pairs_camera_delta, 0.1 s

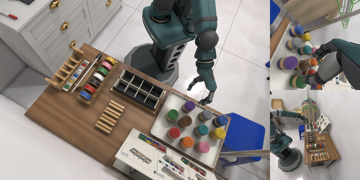R 266 20 732, -35 59 72, 61 73 -31, 58, tips 15 10 125, 22 84 125, 4 84 125. Base. Camera 1632, 7 -38 -92

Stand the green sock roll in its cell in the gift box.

position x=-34 y=+37 z=-1 rotation rx=+3.0 ry=+6.2 rz=+6.3 grip=+1 thumb thumb_x=+0 thumb_y=+0 thumb_z=+0 index index_x=+0 index_y=+0 index_z=+0 middle middle_x=+0 middle_y=+0 middle_z=+0 | base forward=+0 left=+0 turn_left=+0.0
